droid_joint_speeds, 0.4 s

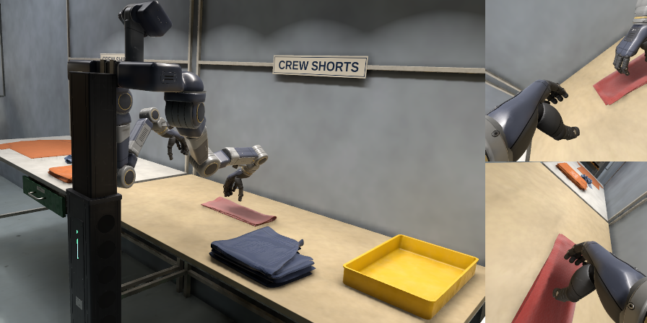R joints -28 50 40 42 7 -86 -89, 549 18 84, -3 0 -100, 2 100 0, 68, tips 15 5 124, 21 88 125, 4 88 125, -13 89 122, -28 90 109. L joints 11 8 9 128 14 -91 -15, 428 268 243, 18 -1 -98, -98 0 -18, 68, tips 15 -5 125, 21 -88 125, 4 -88 125, -13 -88 121, -28 -88 109. Torso joints 698. Base. Camera -732 -1220 612, 72 67 -20, 69 -72 6

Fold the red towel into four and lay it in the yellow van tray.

[-0.08, -0.08, 0.01, 0.20, 0.03, -0.08, 0.02, 0.30, 0.000, 0.000, 0.000, 0.000, 0.000, 0.000, 0.000, 0.000, 0.000, 0.000, 0.000, 0.000, 0.000, 0.000, 0.000, 0.02, -0.06, 0.02, 0.10, 0.04, -0.02, -0.01, 0.30, 0.000, 0.000, 0.000, 0.000, 0.000, 0.000, 0.000, 0.000, 0.000, 0.000, 0.000, 0.000, 0.000, 0.000, 0.000, 0.000, 0.086, 0.000, 0.008]
